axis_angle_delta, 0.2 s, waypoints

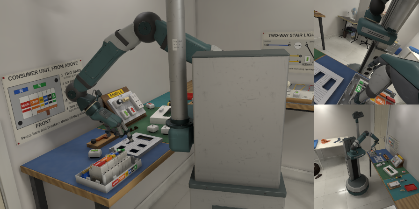R 56 437 130, 31 -10 -95, -32 -95 0, 71, tips 15 -12 123, 15 105 123, 6 43 74. Base. Camera -895 0 586, 91 27 -31, 26 -96 -6

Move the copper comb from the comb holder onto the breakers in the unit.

position: 0.0 0.1 3.9; rotation: 0.48 0.51 0.72 0.3; gripper: 3.6; thumb: 0.0 2.3 -1.0; index: 0.1 -2.8 -1.6; middle: 0.0 0.0 0.0
base: 0.0 0.0 0.0
